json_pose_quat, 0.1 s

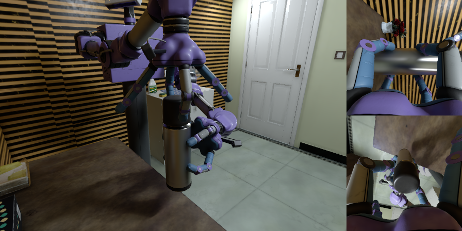R 785 -202 341, 0 0 -100, -95 33 0, 81, tips 0 -50 178, 143 0 160, 0 51 179, -146 0 158. L 782 -195 213, 26 -97 0, 68 18 71, 92, tips 0 56 177, 52 7 177, -7 -55 178, -54 -9 177. Camera 1174 -469 485, -79 52 -33, 55 83 -2
{"right": {"position": [0.785, -0.202, 0.341], "rotation": [0.000, 0.581, -0.814, -0.002], "gripper": 0.081, "thumb": [0.000, -0.050, 0.178], "index": [0.143, 0.000, 0.160], "middle": [0.000, 0.051, 0.179], "ring": [-0.146, 0.000, 0.158]}, "left": {"position": [0.782, -0.195, 0.213], "rotation": [0.682, 0.613, 0.354, -0.183], "gripper": 0.092, "thumb": [0.000, 0.056, 0.177], "index": [0.052, 0.007, 0.177], "middle": [-0.007, -0.055, 0.178], "ring": [-0.054, -0.009, 0.177]}}

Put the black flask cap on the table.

{"right": {"rotation": [0.001, 0.582, -0.813, -0.002], "gripper": 0.065, "thumb": [0.000, -0.039, 0.178], "index": [0.146, 0.000, 0.157], "middle": [0.000, 0.048, 0.179]}, "left": {"position": [0.782, -0.195, 0.214], "gripper": 0.077, "thumb": [-0.002, 0.029, 0.168], "index": [0.018, -0.022, 0.162], "middle": [0.022, -0.017, 0.159], "ring": [-0.016, 0.022, 0.159]}}
